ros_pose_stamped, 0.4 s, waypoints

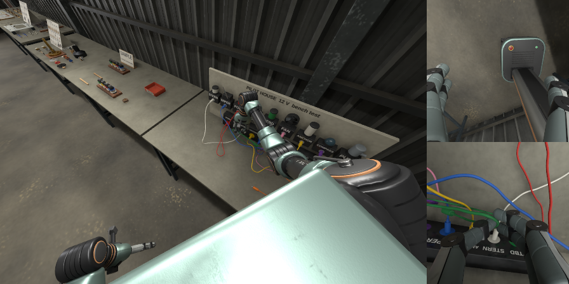R 553 -416 151, 2 2 -100, 74 67 3, 0, tips 0 -10 146, 12 2 146, -12 5 148. L 232 247 132, 0 -1 -100, -9 -100 1, 126, tips 0 75 145, 12 -74 147, -12 -74 147. Base. Head -26 53. Camera 119 -33 798, 54 -26 -80, -44 -90 0
right_pose: {position: {x: 0.5532, y: -0.4164, z: 0.1507}, orientation: {x: 0.405, y: 0.914, z: 0.013, w: 0.003}}
right_gripper: {position: 0.0000}
right_thumb: {thumb_x: 0.0000, thumb_y: -0.0099, thumb_z: 0.1465}
right_index: {index_x: 0.0115, index_y: 0.0018, index_z: 0.1464}
right_middle: {middle_x: -0.0115, middle_y: 0.0048, middle_z: 0.1479}
left_pose: {position: {x: 0.2322, y: 0.2467, z: 0.1315}, orientation: {x: 0.999, y: -0.043, z: -0.002, w: 0.007}}
left_gripper: {position: 0.1261}
left_thumb: {thumb_x: 0.0000, thumb_y: 0.0751, thumb_z: 0.1454}
left_index: {index_x: 0.0115, index_y: -0.0741, index_z: 0.1465}
left_middle: {middle_x: -0.0115, middle_y: -0.0741, middle_z: 0.1465}
base: {forward: 0.0000, left: 0.0000, turn_left: 0.000}
head: {pan: -0.451, tilt: 0.931}

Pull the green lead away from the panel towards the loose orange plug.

right_pose: {position: {x: 0.5623, y: -0.4068, z: 0.1531}, orientation: {x: 0.403, y: 0.913, z: 0.065, w: 0.027}}
right_gripper: {position: 0.0113}
right_thumb: {thumb_x: 0.0000, thumb_y: -0.0149, thumb_z: 0.1455}
right_index: {index_x: 0.0115, index_y: 0.0140, index_z: 0.1464}
right_middle: {middle_x: -0.0115, middle_y: 0.0140, middle_z: 0.1469}
left_pose: {position: {x: 0.2315, y: 0.2461, z: 0.1318}, orientation: {x: 0.999, y: -0.043, z: -0.002, w: 0.007}}
base: {forward: -0.0004, left: -0.0002, turn_left: 0.000}
